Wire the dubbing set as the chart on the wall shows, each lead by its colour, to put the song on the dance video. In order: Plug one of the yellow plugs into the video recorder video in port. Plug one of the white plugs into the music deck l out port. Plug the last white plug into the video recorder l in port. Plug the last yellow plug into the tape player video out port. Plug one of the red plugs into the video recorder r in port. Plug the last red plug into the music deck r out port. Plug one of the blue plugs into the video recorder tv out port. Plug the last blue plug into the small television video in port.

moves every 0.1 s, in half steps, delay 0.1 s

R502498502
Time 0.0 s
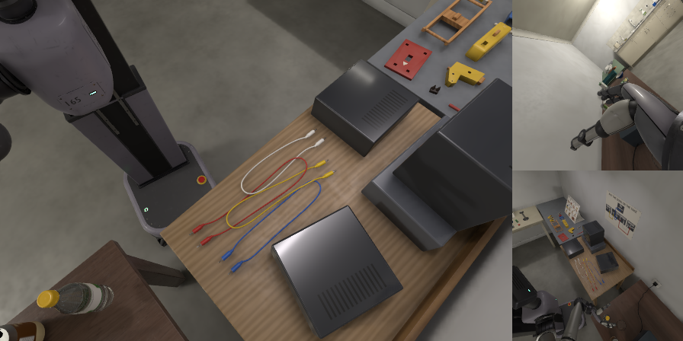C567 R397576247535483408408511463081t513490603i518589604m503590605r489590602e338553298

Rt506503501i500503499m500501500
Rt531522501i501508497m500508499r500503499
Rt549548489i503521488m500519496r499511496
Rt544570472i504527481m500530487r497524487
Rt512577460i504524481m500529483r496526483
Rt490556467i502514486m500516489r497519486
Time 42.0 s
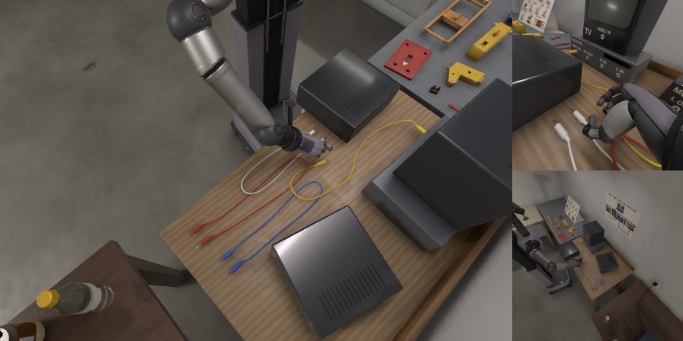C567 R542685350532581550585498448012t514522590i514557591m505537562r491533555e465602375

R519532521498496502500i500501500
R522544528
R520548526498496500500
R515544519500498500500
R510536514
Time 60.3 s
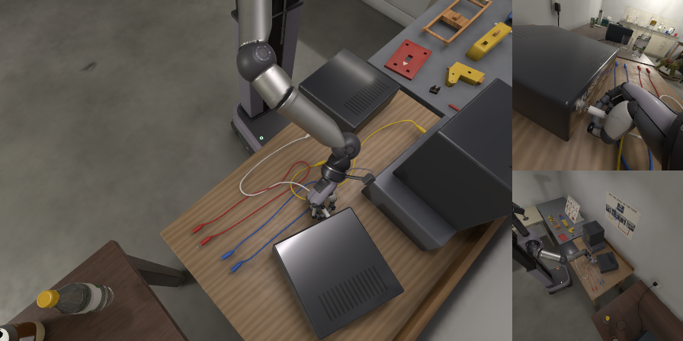C567 R543691296525582449410500456001t511527591i516543589m506537553r491536547e498624369

R499494506t504496500i498513502m499499506r500499505
R493494517500502500500t503496499i498512502m500500506r500500505
R491494529500504500500t502497500i499505501m500500504r500499504
R492492527i500501500m500501505
Rt499500500i500498500m500500503
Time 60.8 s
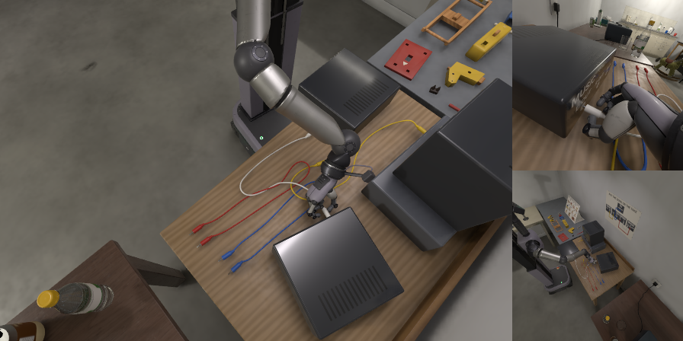C567 R542691299525582449410500457012t515522591i514558592m505536561r491534555e496623369

R498496510t499501500m500500501
Ri500499500
Rm500500499
hold
R504498499498504500500
R509500493498512500500
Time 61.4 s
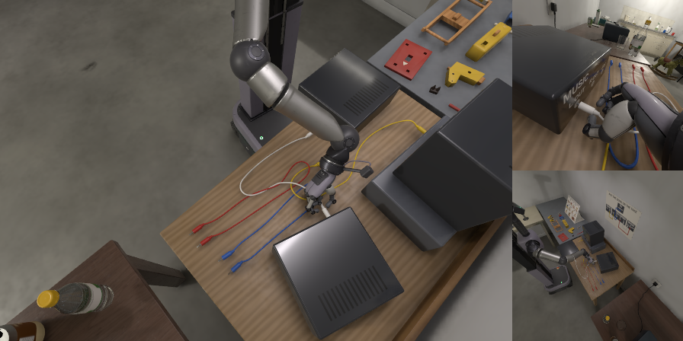C567 R542690301524582448409500458011t514523591i514556592m505536562r491534556e495623369

R511502492498514500500t500504500i501495500
hold
R507500497500506500500t500504500i500495500
Ri500495500
Rt500502500i500495500
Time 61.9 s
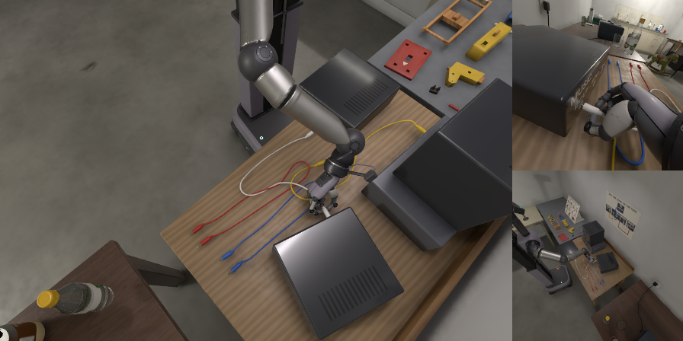C567 R543690299521582447407500464004t514526591i515551592m505536562r491534556e500624369

Rt500497500i501495500
Rt500498499i500499499
Rt501504497i501495496m500500499r500500499
Rt501510495i502491494m500500497r500500497
R504498499t502513494i503488493
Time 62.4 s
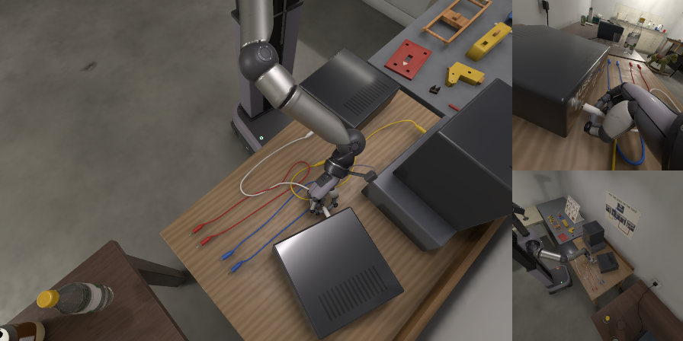C567 R543691299521582447407500464002t515527589i516547591m505536561r491534555e500624369

R505498495m500500497
Rt501512495i502488494m500500497r500500498
Rr500500498
Ri503488493m500500497r500500498
Rr500500498
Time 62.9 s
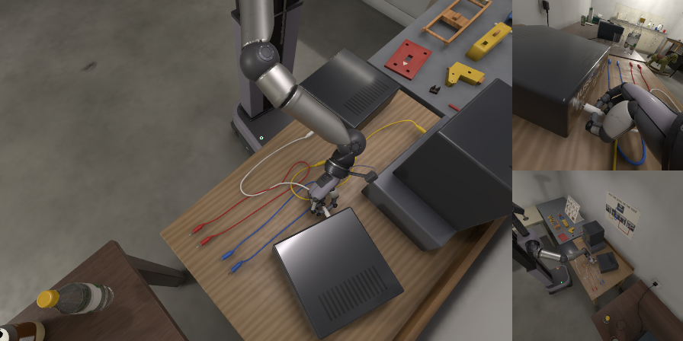C567 R543691299521582447407500464001t514528589i516547591m505537556r491534551e500624369

R505498497
Rm500500498r500501498
Rt503513494i503487492r500501498
R503498496m500501498
R506498489r500501498
R509498479
R512498474r500501499
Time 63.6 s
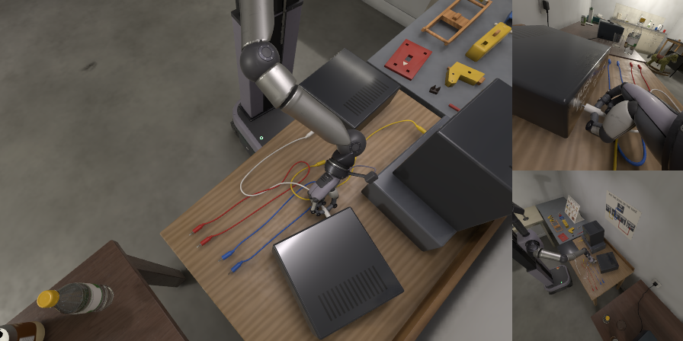C567 R543691298521582447407500464001t513528589i516547591m505537553r491535547e501624369

hold
hold
hold
hold
hold
R502500500
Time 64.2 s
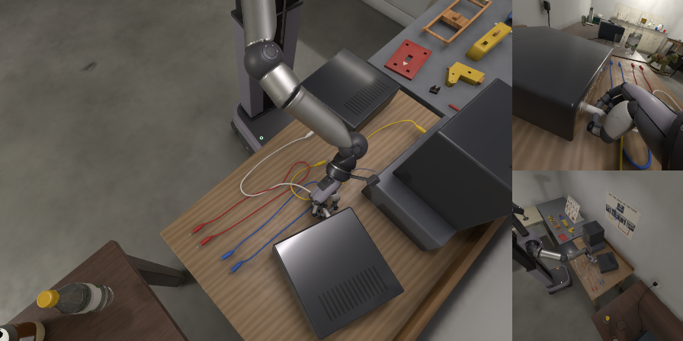C567 R544690297521582447407500464001t512529589i516547591m505538553r491536547e503625369

R498500510
R498500512
Rt506513494r500501500
R499498506
hold
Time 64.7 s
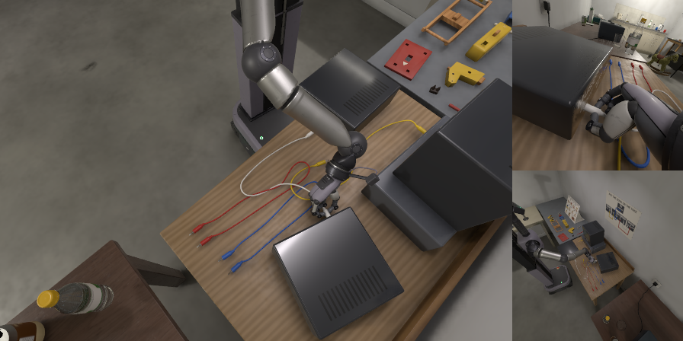C567 R544691297521582447407500464001t514528590i516547591m505538553r491536547e501624369

R499498504
hold
Rt501507497i501493496
R500498502t499500500i500499500
R500498500t500498500i500501500
R502498500t501497500i500503500
R499488508t501496501i500504500
R493470519t500494500i499508500m500499502r500499502
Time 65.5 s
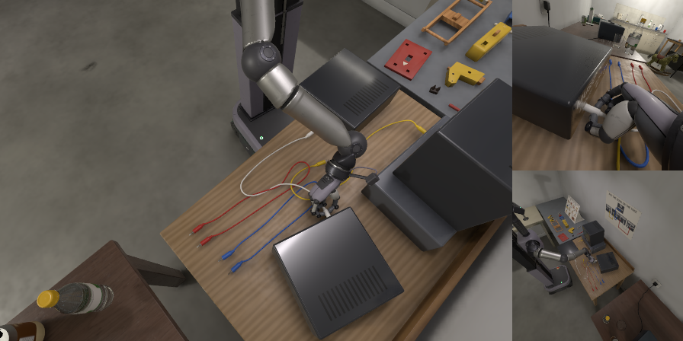C567 R544691298521582447407500464005t514525590i515549591m505538553r491537547e501624369

R487458530498496500500t500496500i499508500m500500505r500499504e450482496
R484458538496490497500t500499500i499505500m500500505r500499504
R481462543494480497500m500500505r500499505
R478466549491468494500m500500505r500499504
R474470557489458494500r500499504
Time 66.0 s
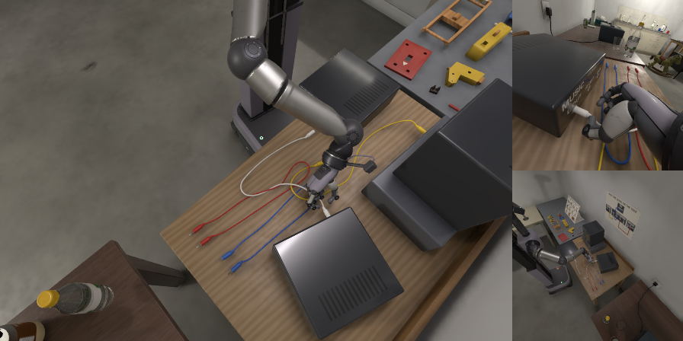C567 R541684304525581447410500457013t515522591i514557591m505537559r491535552e488620369

R472474562489452492500m500500503
R471476564489450492500
R474476563489450490500
R474478563489450490500
R474478561490450488500
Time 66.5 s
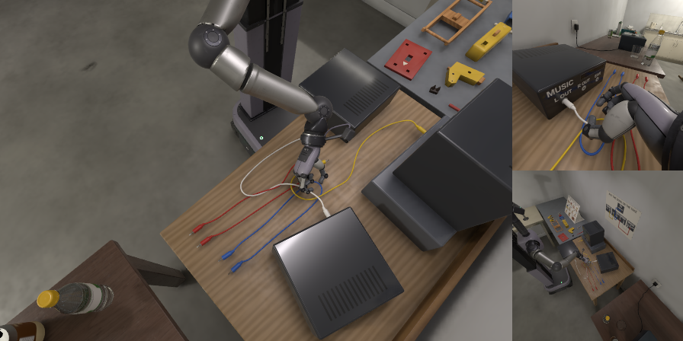C567 R536678315546575452428500431012t515522591i514557591m505537562r491534555e467615375

R474478563492450489500
R474478563492450489500
R476482561493450491500
R480488558495450493500
R487496557496450499500
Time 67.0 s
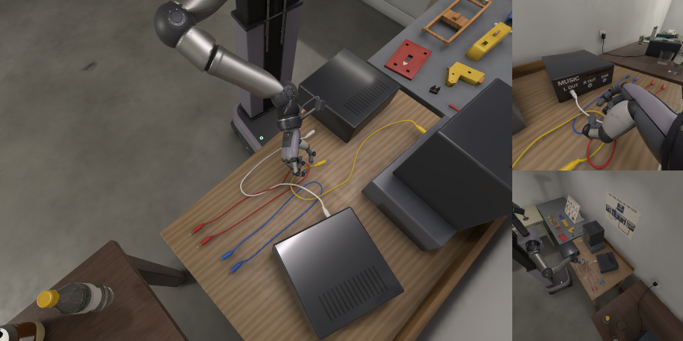C567 R532674328565568467456499410012t515522591i514557591m505537562r491534555e450610387

R495504556499450506500
R501512555502452512500
R505516556501452516500
R509518554501452518500
R509520554501452520500
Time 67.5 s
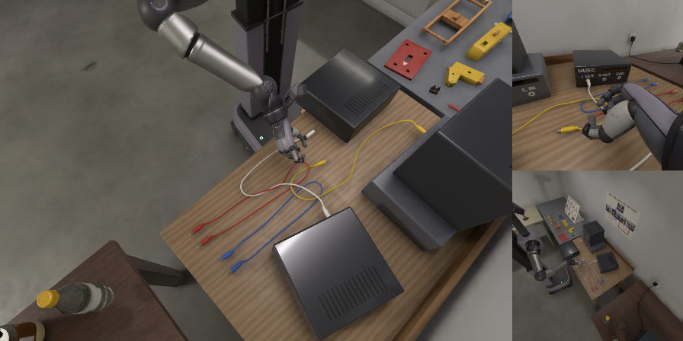C567 R531676340569572490488498401012t515522591i514557591m505537562r491534555e444608394

R509520554501452520500
R509520554499452520500
R509520554495452519500
R511520555495452519500
R510520552495454517500
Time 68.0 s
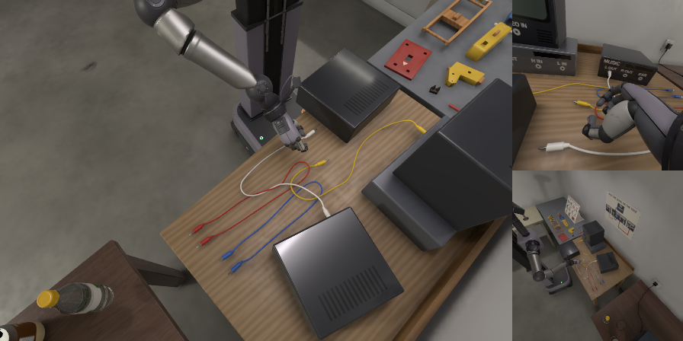C567 R532681351557581511522497402012t515522591i514557591m505537562r491534555e443608395

R511518546495460515500
R508514538496466513500
R507510530496474510500
R505506521497482508500
R504504513
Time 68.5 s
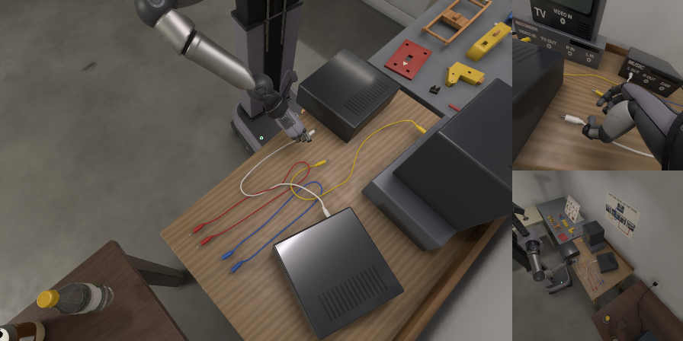C567 R533684359545587521545498411012t515522591i514557591m505537562r491534555e444608395

hold
hold
hold
hold
hold
R513516506500498500500
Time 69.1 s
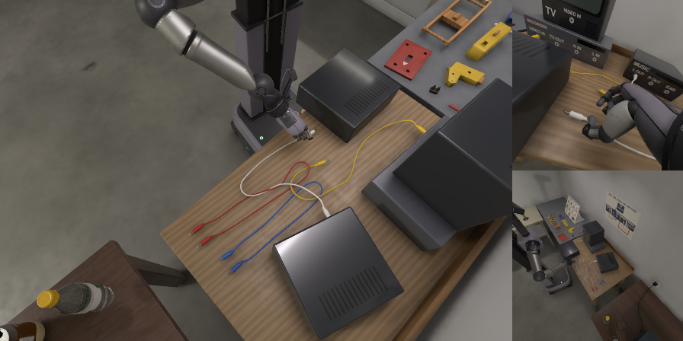C567 R534685360544587522548498412012t515522591i514557591m505537562r491534555e444608394

R524532512
R530546515500496500500
R530550513
R521546509
R515538509500498500500t500504500i500496500
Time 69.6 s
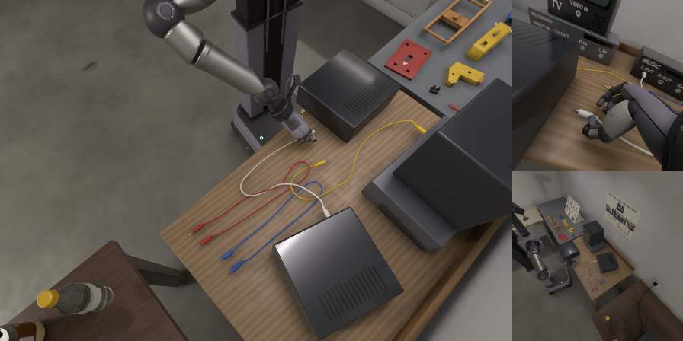C567 R538693362543587522549498413012t515522591i514557591m505537562r491534555e449612389

R507528505t500505500i501495500
R506520503
Ri501495500
Ri500495500
Rt500501500i500495500
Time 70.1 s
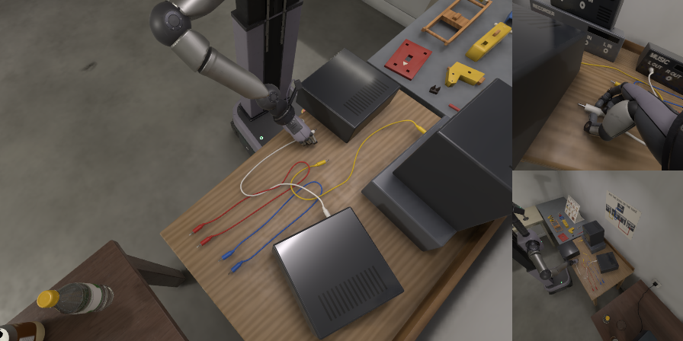C567 R539697363543587523550498413004t515527591i515550592m505537562r491534555e451614387

Rt500502500i499500500
Rt500500499i500498499
Rt500502498i501496497m500500498r500500499
R500488500t500505497i501493496m500500497r500500498
R500466500
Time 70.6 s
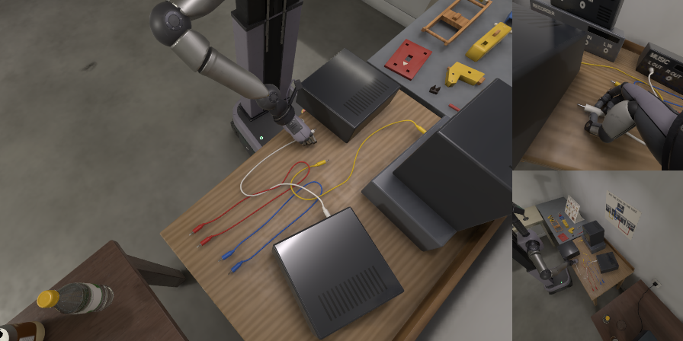C567 R539697363543587523550498413003t515527590i516548591m506537561r491534554e451614387

R503448496500502500500t501505499i501496499m500500497r500500498
R503442492500504498500t500503499i500498500m500500497r500500498
R505440483503512494500r500500498
R505434470508524489500m500500497r500500498
R505428456510536486500r500500498
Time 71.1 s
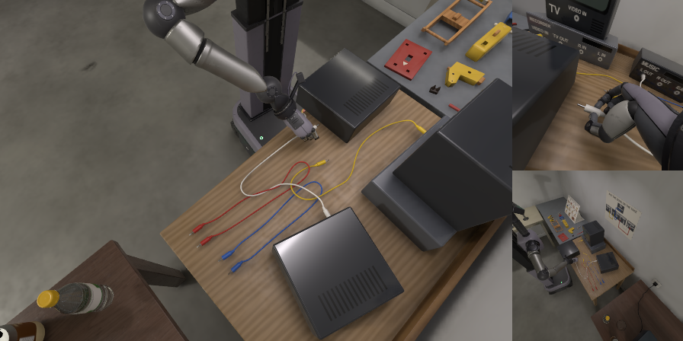C567 R540686360547586521544498410003t514527590i515548591m506537557r491534551e447610390

R506428450513542482500
R507430444511546482500
R509432443511546480500
R510432441511546480500
R512434441511546480500
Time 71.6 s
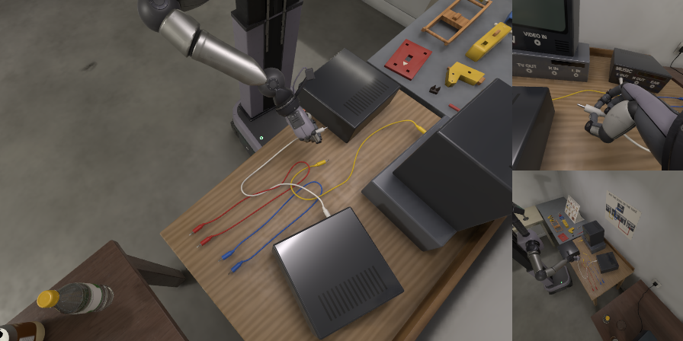C567 R541671349562577512516502401003t514527590i515548591m506537555r491534550e446608392

R515438444511548482500
R523442447510548486500
R530448450510550487500
R538452454510550489500e543508460
R544458456510550491500e550512454
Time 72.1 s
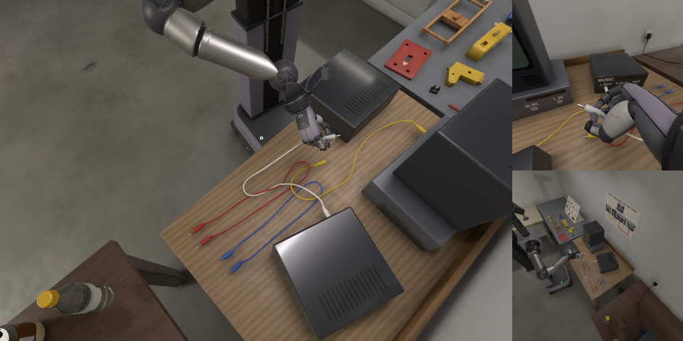C567 R546660337571570495483510402003t514527590i515548591m506537555r491534550e450608387

R545464461510550491500t501503499r500501499
R550478468511550492500
R555498477515548494500
R560524490521546497500
R566548503524546500500
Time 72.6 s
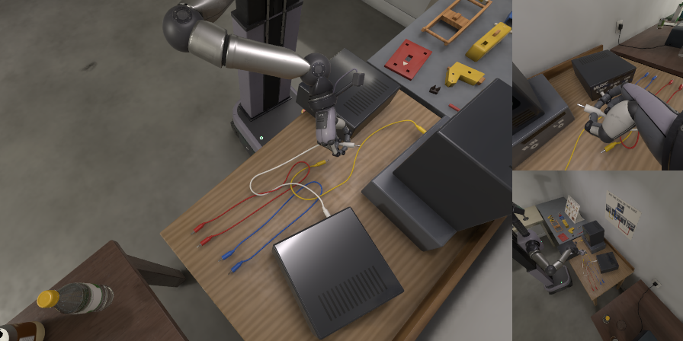C567 R556657330570568477452521415003t515527590i515548591m506537555r491535549e464610376

R569570513526544500500
R568588519528540503500
R559594522526534502500e597546477
R549590520522526502500e579546489
R536580518516518501500
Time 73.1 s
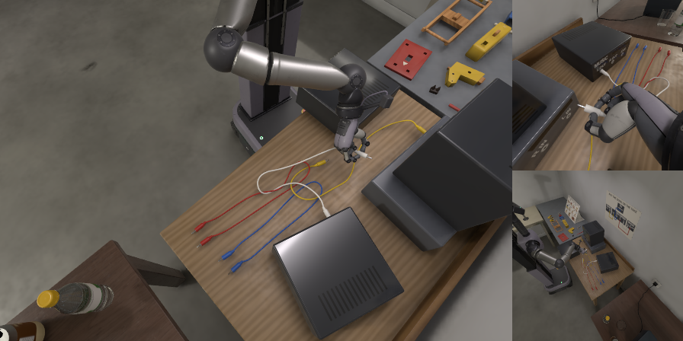C567 R569675333562573473431535437003t515527590i515548592m506537555r491535549e485618369

R524564512512512500500
R515546509508506501500
hold
R505510505
hold
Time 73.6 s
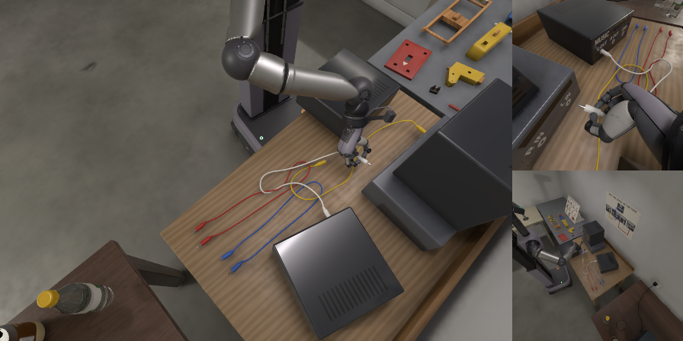C567 R571683334561575474429537441003t515527590i515548592m506537555r491535549e490622369

hold
hold
R504502499504504503500
R509508493509508508500
R516516486514514512500
R519522481519518517500
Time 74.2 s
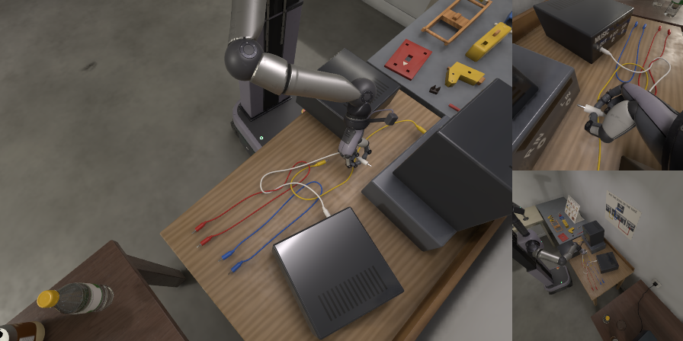C567 R572685333558578475425537445003t515527590i515548592m506537555r491535549e494622369

R519524481518518515500
R516522486514514512500
R511520492509508508500
R507516495
R504510499
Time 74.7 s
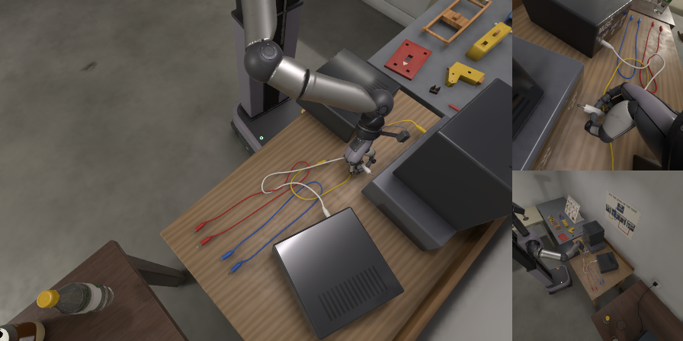C567 R575689330549584478418536455003t515527590i515548592m506537555r491535549e503624369

hold
hold
hold
hold
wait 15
R502498500498500498500
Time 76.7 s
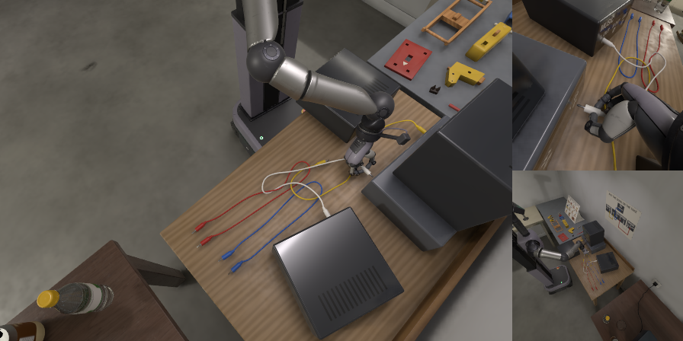C567 R575690330549584478418536455003t515527590i515548592m506537555r491535549e504624369

R502498500495500495500
R504500499
R504500499
R505498497
R505498497
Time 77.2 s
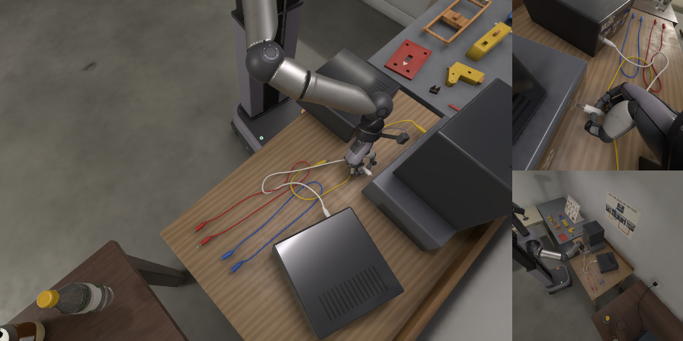C567 R575690329551583476419537455003t515527590i515548592m506537555r491535549e504624369

R505498497494496497500
R504498499491490494500
R502498502489490494500
hold
R502498502496496497500
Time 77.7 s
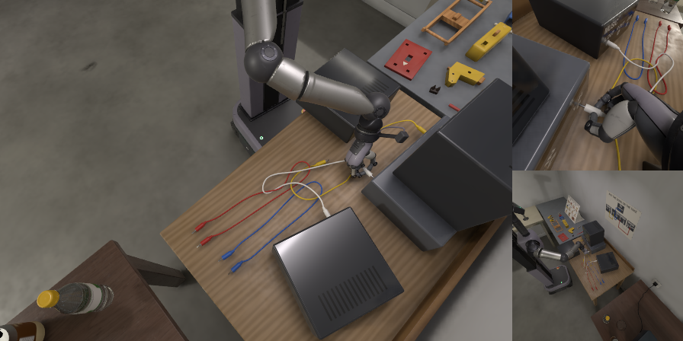C567 R576690328554580474422537450003t515527590i515548592m506537555r491535549e502624369

hold
hold
hold
R502498498i501496498
R505496495t501505498i501495497m500500499r500500499
R507496493i501494497m500501498r500501499
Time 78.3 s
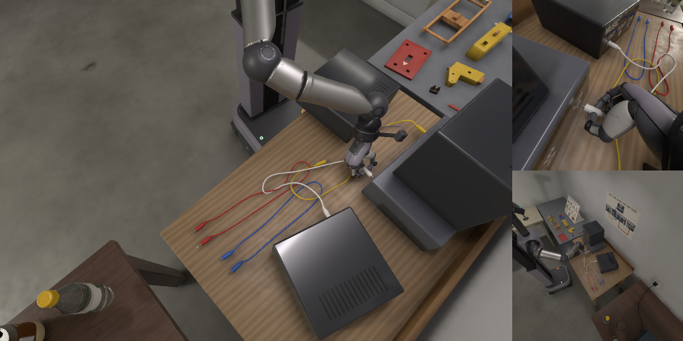C567 R576690328555580475423537449002t515527590i515548591m506537555r491535549e502624369

R510496491t501507497i501493497r500501498
R511498492t501508497i501492497
R511498492t502510496i502491496
Rt502511496i502490495
Rt502512494i502489493m500500499
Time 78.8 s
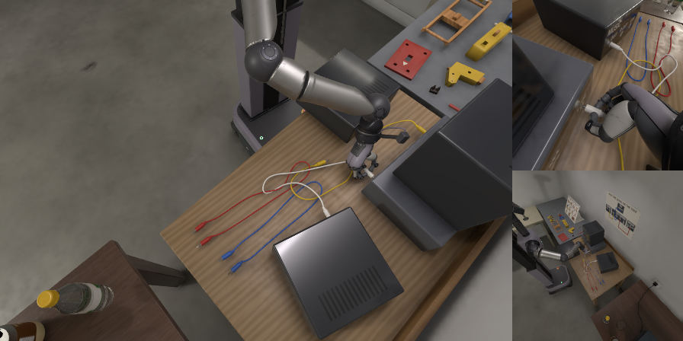C567 R577690327555580475422537449002t514528590i516547591m506538553r491536547e503624369

Rt502513494i501487492
hold
hold
Rt504513493
R505498497t504515492i503485490
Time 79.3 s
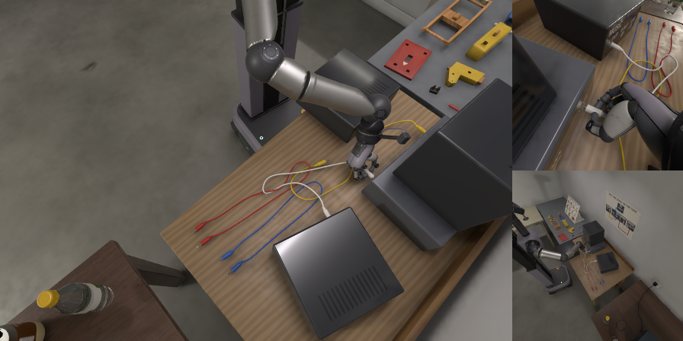C567 R577690326555580475422537449001t513529590i516547592m506538552r491536547e504624369

hold
R510498491
R517498483
R522498479
Rt505516492
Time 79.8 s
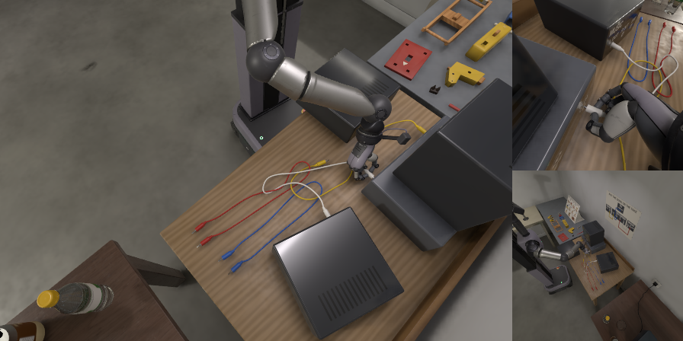C567 R578690326554580475422537449001t512529590i516547591m506538552r491536547e505624369

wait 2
Rt504515492i503484490
hold
R509496493
R502498500
R496498510e486506500
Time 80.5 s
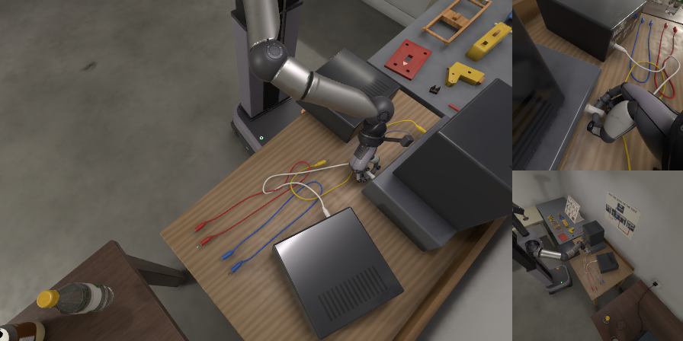C567 R579690325555580475422537449001t512529589i516547592m506538552r491536547e506624369

R494498509
R496498510
Rt504514493i503486491
Rt503512494i502488492
Rt503513493i503487491
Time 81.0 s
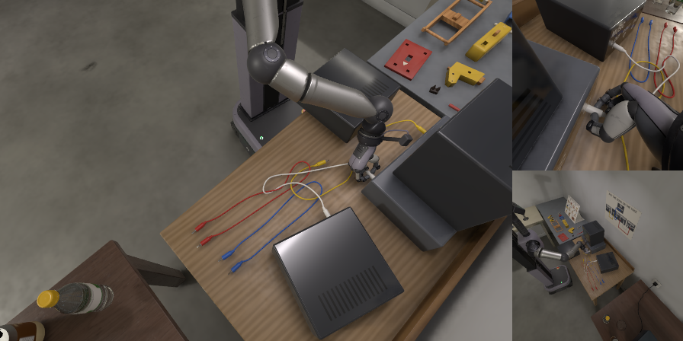C567 R578690325555580475423537449001t513529590i515547592m506538552r491536547e504625369

Rt503515492i503485490
R499498504t501508496i501492495
Rt499500500i500499500
R500498502t500498500i500501500
R502498502t500497500i500503500
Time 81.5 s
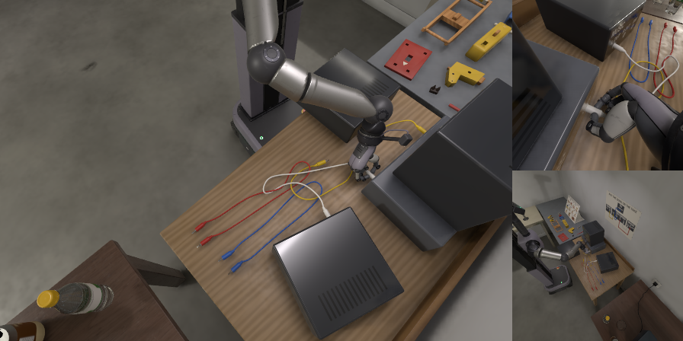C567 R578690325555580475423537449003t513527591i515548592m506538552r491536547e504625369

R499490506t500499500i500501500
R492474513t500499500i500502500
R481460519496496499500t500497500i499506499m500499502r500499502
R470452523490486498500t501498500i499506499m500499505r500498505
R462456522484474497500m500500506r500498506
